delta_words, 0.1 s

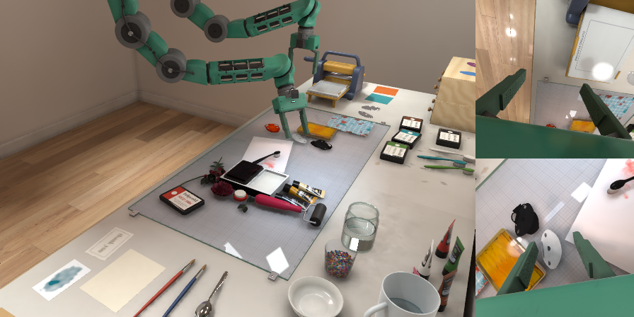R 219 604 1242, 25 82 -52, -90 0 -44, 65. L 282 491 1650, 0 100 -1, 81 -1 -59, 104. Base. Camera 624, 1 49 87, 100 -2 0

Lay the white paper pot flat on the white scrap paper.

R right 11 down 1 away 5 tipaway 0 close 19 L right 0
